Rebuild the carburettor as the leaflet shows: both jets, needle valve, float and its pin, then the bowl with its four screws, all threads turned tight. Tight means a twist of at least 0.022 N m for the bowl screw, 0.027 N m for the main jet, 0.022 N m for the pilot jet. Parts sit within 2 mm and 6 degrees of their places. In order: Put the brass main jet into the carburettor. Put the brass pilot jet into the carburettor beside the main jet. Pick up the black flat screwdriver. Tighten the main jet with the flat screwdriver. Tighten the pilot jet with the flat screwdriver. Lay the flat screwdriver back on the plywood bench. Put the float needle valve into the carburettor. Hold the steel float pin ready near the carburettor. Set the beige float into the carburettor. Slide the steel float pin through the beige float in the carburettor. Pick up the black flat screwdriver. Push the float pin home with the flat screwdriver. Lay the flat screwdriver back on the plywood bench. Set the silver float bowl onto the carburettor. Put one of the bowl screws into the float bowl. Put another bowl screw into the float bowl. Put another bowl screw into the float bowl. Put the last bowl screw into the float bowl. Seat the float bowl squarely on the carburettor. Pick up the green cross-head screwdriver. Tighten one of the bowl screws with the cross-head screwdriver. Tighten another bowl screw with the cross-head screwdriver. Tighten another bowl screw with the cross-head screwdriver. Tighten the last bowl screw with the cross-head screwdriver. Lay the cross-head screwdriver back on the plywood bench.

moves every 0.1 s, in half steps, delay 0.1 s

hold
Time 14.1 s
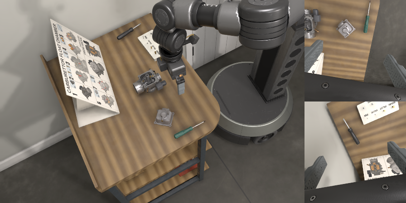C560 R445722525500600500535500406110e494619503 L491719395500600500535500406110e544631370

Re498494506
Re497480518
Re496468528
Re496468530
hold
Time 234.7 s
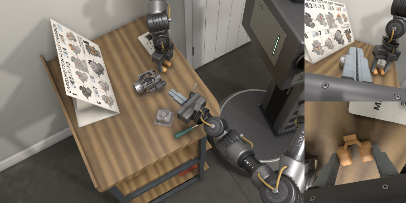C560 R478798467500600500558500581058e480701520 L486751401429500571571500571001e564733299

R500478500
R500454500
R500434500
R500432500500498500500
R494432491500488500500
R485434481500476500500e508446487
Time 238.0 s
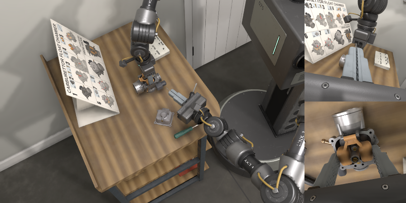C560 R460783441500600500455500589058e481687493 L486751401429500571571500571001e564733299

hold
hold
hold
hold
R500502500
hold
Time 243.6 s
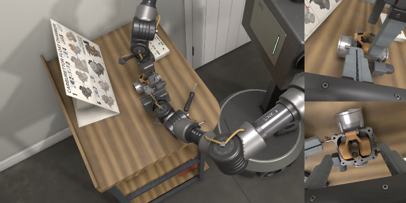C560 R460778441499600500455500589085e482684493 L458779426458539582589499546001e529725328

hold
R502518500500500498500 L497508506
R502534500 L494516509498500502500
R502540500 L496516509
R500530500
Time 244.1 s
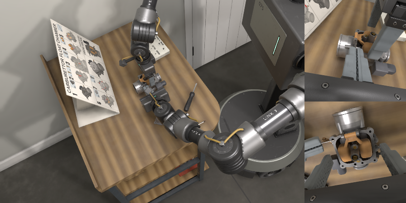C560 R460783441500600500455500589085e481688493 L457781427458540582589501546001e528727330

R502516498
R502506498
hold
hold
hold
R500500502500500500497
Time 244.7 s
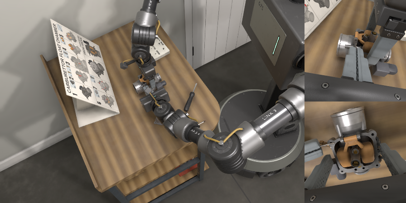C560 R460786441500600500455500589085e481689492 L458782427458540581589501546001e528727330

R500498500500500500496
hold
hold
R500500500500500500497
hold
R500500500500500500497
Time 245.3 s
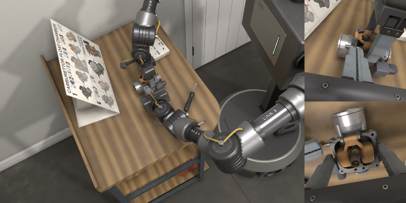C560 R460785441500600500455500589078e481689492 L458782427458540581589501546001e528727330

hold
R500500500500500500497
hold
R502500500498500500497
L500500500
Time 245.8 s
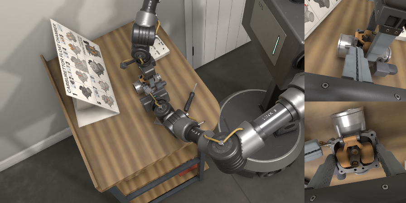C560 R460786441500600500455500589072e481689492 L458782427458540581589501546001e528727330

hold
R502500500500500500496
R500500500500500500509
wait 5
R500500500500500500490
hold
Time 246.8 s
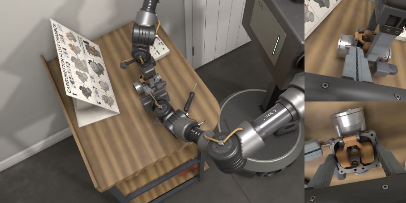C560 R460786441500600500455500589072e481690493 L458782427458540581589501546001e528727330

hold
hold
hold
L497500504
L495500507500498500500
L495500507
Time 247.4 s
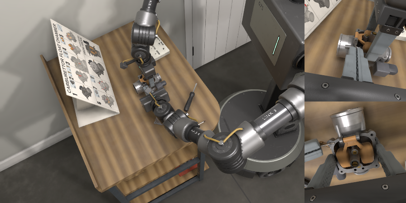C560 R460786441500600500455500589072e481690493 L457782427458540581589501546001e528727331

hold
L500500500
hold
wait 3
L500502500
hold
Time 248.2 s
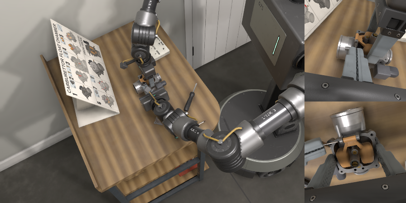C560 R460786441500600500455500589072e481690493 L457782428457540581589501546001e528727331

hold
hold
L500498502
hold
L499496504
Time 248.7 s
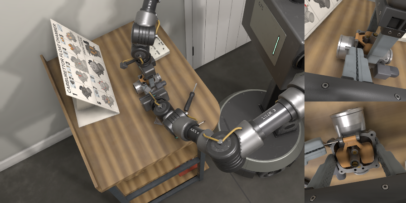C560 R460786441500600500455500589072e481690493 L457782428457540581589501546001e528727331

L499498504
L497498506
hold
L497500504
L499500504
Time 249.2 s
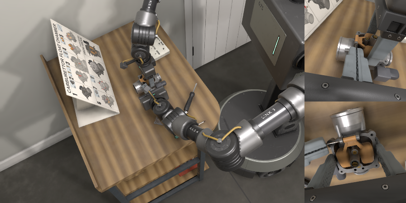C560 R460786441500600500455500589072e481690493 L456782429457540581589501546001e527727332

L499500504
hold
hold
hold
L497500504
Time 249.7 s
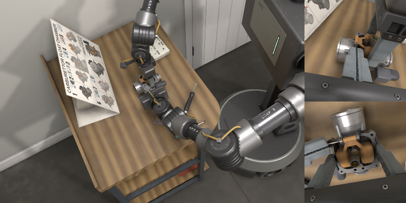C560 R460786441500600500455500589072e481690493 L456782430457540581589501546001e527727332

L497500508
L497500508
hold
hold
hold
L499500506
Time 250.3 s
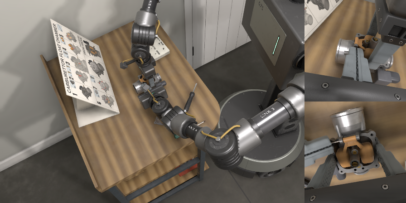C560 R460786441500600500455500589072e481690493 L456782431457540581589501546001e526727333

L496498509
L494498513
L494500513
hold
hold
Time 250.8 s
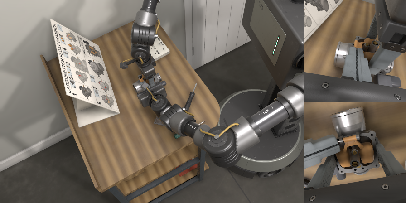C560 R460786441500600500455500589072e481690493 L454782433457540581589501546001e525728336

L500500500
hold
hold
L500500500500500500510
L500500500500500500509
hold
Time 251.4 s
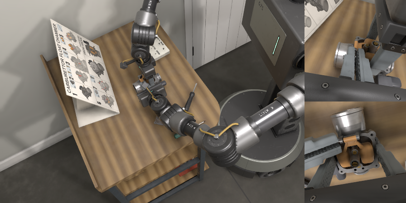C560 R460786441500600500455500589072e481690493 L454782433457540581589501546011e525728336

hold
L503498494
L509498483
L515496472
L519490465
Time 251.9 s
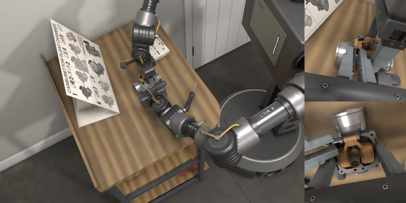C560 R460786441500600500455500589072e481690493 L456781430457540581589501546010e527727333

L519482463
L519480465
L515484474
L509492485
hold
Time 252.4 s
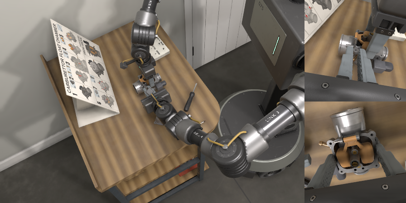C560 R460786441500600500455500589072e481690493 L459778423457540581589501547010e531724326

hold
hold
R502500500500500500510
hold
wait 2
R500488500
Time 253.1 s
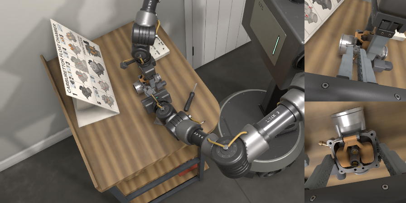C560 R460786441500600500455500589082e481690493 L459778423457540581589501546010e531724326

R498470500e506472499
R491460494500500500497
R478466488
R467482480
R457496478500500500497
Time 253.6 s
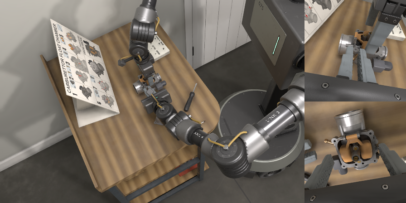C560 R457779439500600500455500589079e483685490 L460778423457540581589501546010e531724326

R465512480
R480524488500500500497
R494526497
R498516502500500502497
hold
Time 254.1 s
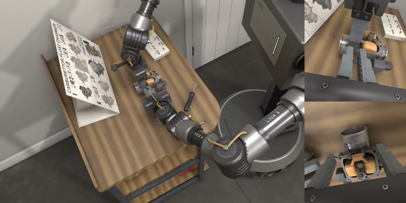C560 R452782436501600500455500589073e483689485 L459778423457540581589501546010e531724326

R500500500500500500497
hold
R500498498500500500497
hold
R502500500500500500497
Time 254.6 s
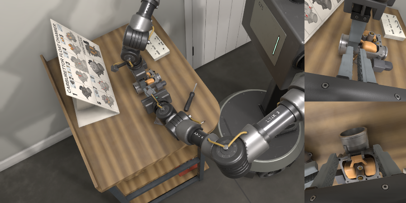C560 R451783436500600500455500589064e483689484 L459778423457540581589501546010e531724326

R502500500
R500500500500500500497
hold
R500500500500500500497
hold
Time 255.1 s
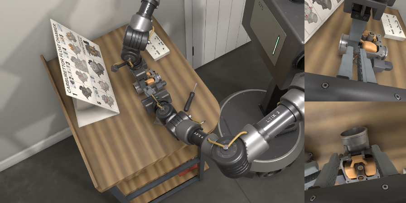C560 R451783436500600500455500589055e483689484 L459778423457540581589501546010e531724326

R502500500500500500497
hold
R500500500500500500497
hold
R500500500500500500497
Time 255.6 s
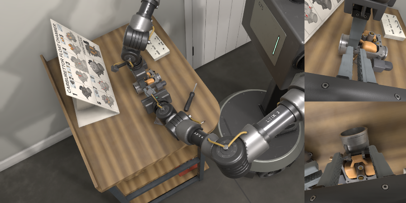C560 R452783436500600500455500589049e483689484 L459778423457540581589501546010e531724326

hold
R500498500500500500497
hold
R500498500500500500497
hold
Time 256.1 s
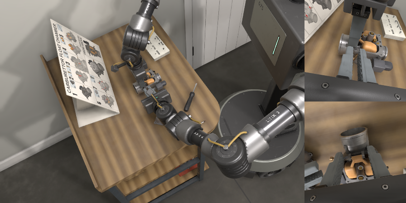C560 R452783436501600500455500589040e483689484 L459778423457540581589501546010e531724326

R500500500500500500497
hold
R500500500500500500497
hold
R502500500500500500497
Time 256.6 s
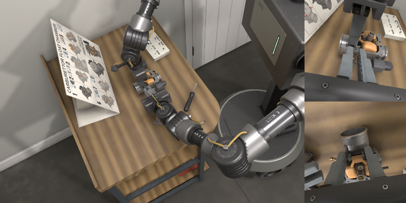C560 R451783436501600500455500589034e483689484 L459778423457540581589501546010e531724326

hold
R500500500500500500497
hold
hold
hold
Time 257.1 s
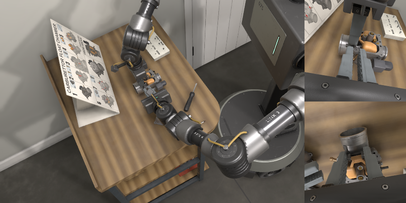C560 R451783436501600500455500589030e483689484 L459778423457540581589501546010e531724326

hold
R502500500500500500510
hold
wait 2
R500490502
R500474502
